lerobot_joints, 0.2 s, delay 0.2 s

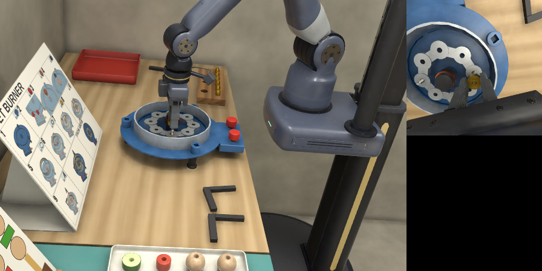R joints -21 40 96 0 44 -167, 457 152 115, 0 0 -100, -14 99 0, 25. Torso joints 550. Base. Camera 486 1201 701, -9 -86 -51, -99 4 11
{"j1.pos": -20.9, "j2.pos": 40.4, "j3.pos": 95.8, "j4.pos": 0.0, "j5.pos": 43.8, "j6.pos": -167.3, "grip.pos": 23, "t1.pos": 549.7, "forward.pos": 0.0, "left.pos": 0.0, "turn_left.pos": 0.0}

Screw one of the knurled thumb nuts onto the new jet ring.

{"j1.pos": -20.9, "j2.pos": 40.7, "j3.pos": 96.0, "j4.pos": -0.2, "j5.pos": 43.1, "j6.pos": -167.2, "grip.pos": 0, "t1.pos": 549.7, "forward.pos": 0.1, "left.pos": 0.0, "turn_left.pos": 0.0}
